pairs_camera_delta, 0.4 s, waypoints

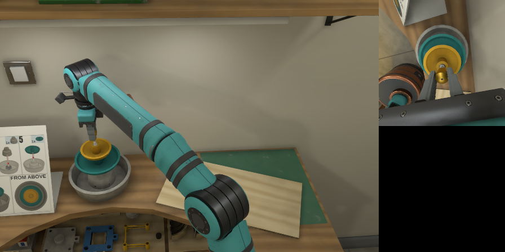R -318 26 1210, -3 77 64, -8 -64 77, 23. Camera 1034, 3 -77 -64

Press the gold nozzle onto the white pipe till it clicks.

position x=+2 y=+3 z=+3 rotation rx=-0.5 ry=-0.1 rz=+0.1 grip=-23
